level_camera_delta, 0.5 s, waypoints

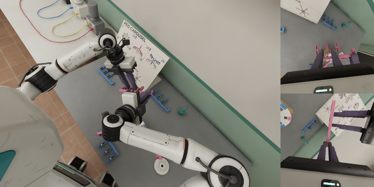R 110 520 293, 52 46 72, -20 -76 62, 11. L 40 577 358, 42 88 -21, 83 -47 -30, 30. Base. Camera 832, 13 86 49, 99 -14 0

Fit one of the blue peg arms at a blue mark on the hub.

R500502498500504503489 L475470520503502501503 B500500500
